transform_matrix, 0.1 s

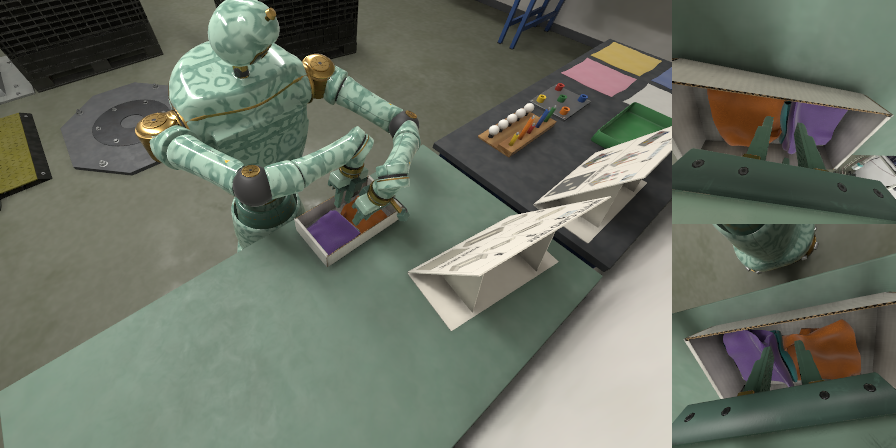R 412 113 74, 0 -19 -98, 0 98 -19, 31. L 499 116 76, -24 -18 -95, 2 -98 18, 31. Base. Camera 876 -268 818, -45 34 -82, 60 80 0
right matrix: -1.000 -0.005 0.000 0.412 -0.005 0.983 -0.186 0.113 0.001 -0.186 -0.983 0.074; gripper: 0.031
left matrix: 0.970 0.021 -0.244 0.499 -0.024 -0.983 -0.182 0.116 -0.244 0.182 -0.953 0.076; gripper: 0.031
base: 0.000 0.000 0.000

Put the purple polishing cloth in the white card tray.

right matrix: -1.000 -0.005 -0.002 0.412 -0.005 0.991 -0.132 0.111 0.003 -0.132 -0.991 0.087; gripper: 0.036
left matrix: 0.969 0.022 -0.246 0.500 -0.011 -0.992 -0.129 0.113 -0.247 0.128 -0.961 0.089; gripper: 0.035
